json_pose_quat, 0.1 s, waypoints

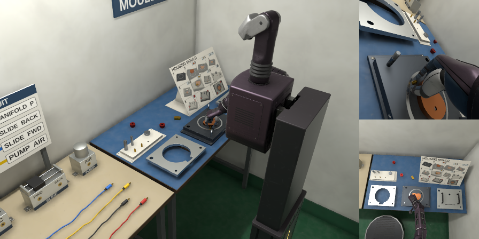R 420 -354 45, 8 4 -100, 81 57 9, 9, tips 12 24 105, 12 55 106, 5 37 62, -8 34 55, -18 33 50. Base. Camera -301 880 1070, 50 -66 -57, -80 -60 0
{"arm": {"position": [0.420, -0.354, 0.045], "rotation": [0.024, 0.460, 0.887, 0.037], "gripper": 0.009, "thumb": [0.012, 0.024, 0.105], "index": [0.012, 0.055, 0.106], "middle": [0.005, 0.037, 0.062], "ring": [-0.008, 0.034, 0.055], "little": [-0.018, 0.033, 0.050]}, "base": [0.000, 0.000, 0.000]}

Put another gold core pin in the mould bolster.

{"arm": {"position": [0.429, -0.342, 0.078], "rotation": [0.020, 0.460, 0.887, 0.032], "gripper": 0.010, "index": [0.012, 0.056, 0.106], "middle": [0.005, 0.037, 0.061], "little": [-0.017, 0.033, 0.050]}}
